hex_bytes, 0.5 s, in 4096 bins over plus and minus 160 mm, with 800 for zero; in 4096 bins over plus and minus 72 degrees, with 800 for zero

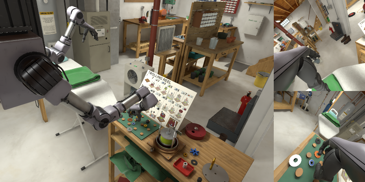R 40 763 926, 1 100 1, -68 0 73, 12, tips 15 27 109, 23 66 110, 5 44 74, -11 40 66, -27 38 60. L -332 389 1389, 0 100 0, -73 0 -68, 96, tips 15 12 123, 26 -105 124, 5 -106 125, -16 -106 122, -40 -102 103. Base. Camera 805, 4 51 86, 100 -7 0

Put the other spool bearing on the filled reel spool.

84D8039817D97497F9E01800800800800800800800800800800800800800800800800800800800800800000800800800800800800800800800800800800800800800800800800
